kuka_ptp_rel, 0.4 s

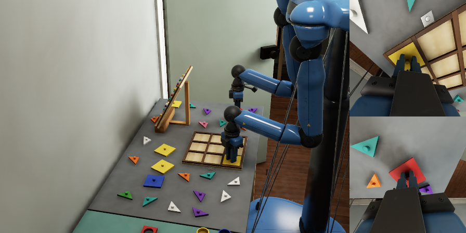R joints 23 -22 126 0 -104 -24, 280 -303 839, 0 0 -100, 1 -100 0, 10. L joints -18 -15 119 0 -104 57, 328 137 830, 0 0 -100, 63 -78 0, 19. Torso joints 706. Base. Camera 408 1610 1858, 10 -87 -48, -100 -9 -4

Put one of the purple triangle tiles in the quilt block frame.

R: PTP_REL {A1 -14.60, A2 1.24, A3 3.20, A4 0.46, A5 -4.12, A6 5.18}
R: GRIP(0.3)
L: PTP_REL {A1 -0.02, A2 0.14, A3 0.94, A4 0.00, A5 -1.09, A6 0.01}
L: GRIP(25.4)
